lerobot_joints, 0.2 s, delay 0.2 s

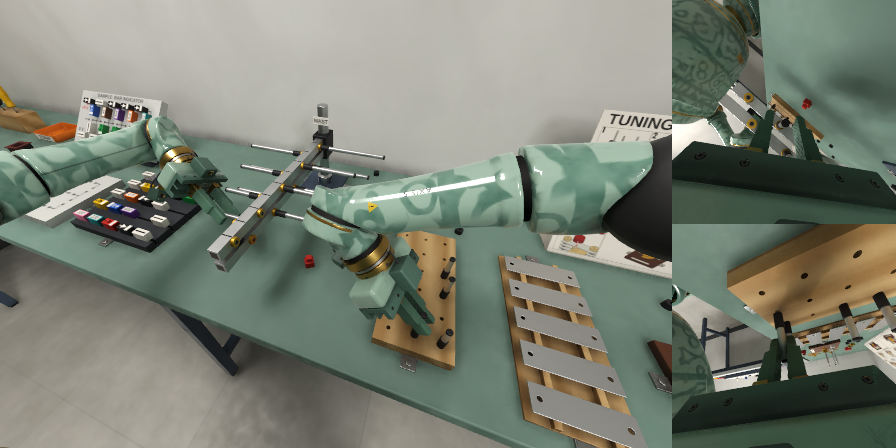R joints 119 -8 -113 87 -122 144 -45, 412 -50 74, -16 -70 -70, 97 -22 0, 9. L joints 100 64 -91 71 -75 123 -111, 497 336 116, -32 -80 -50, 87 -4 -50, 28. Torso joints 194. Base. Head 17 43. Camera 213 25 431, 70 22 -68, 29 -96 0
{"right_j1.pos": 118.7, "right_j2.pos": -8.2, "right_j3.pos": -113.5, "right_j4.pos": 87.4, "right_j5.pos": -121.6, "right_j6.pos": 143.6, "right_j7.pos": -44.6, "right_grip.pos": 9, "left_j1.pos": 99.8, "left_j2.pos": 64.2, "left_j3.pos": -91.4, "left_j4.pos": 71.3, "left_j5.pos": -74.8, "left_j6.pos": 123.0, "left_j7.pos": -111.0, "left_grip.pos": 25, "t1.pos": 194.3, "forward.pos": 0.0, "left.pos": 0.0, "turn_left.pos": 0.0, "pan.pos": 17.1, "tilt.pos": 43.0}

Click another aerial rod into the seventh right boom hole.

{"right_j1.pos": 123.9, "right_j2.pos": -2.7, "right_j3.pos": -106.2, "right_j4.pos": 89.4, "right_j5.pos": -118.9, "right_j6.pos": 142.0, "right_j7.pos": -45.5, "right_grip.pos": 0, "left_j1.pos": 106.8, "left_j2.pos": 63.7, "left_j3.pos": -94.5, "left_j4.pos": 65.0, "left_j5.pos": -88.1, "left_j6.pos": 131.4, "left_j7.pos": -124.1, "left_grip.pos": 25, "t1.pos": 194.4, "forward.pos": 0.0, "left.pos": -0.2, "turn_left.pos": 0.0, "pan.pos": 17.2, "tilt.pos": 42.9}
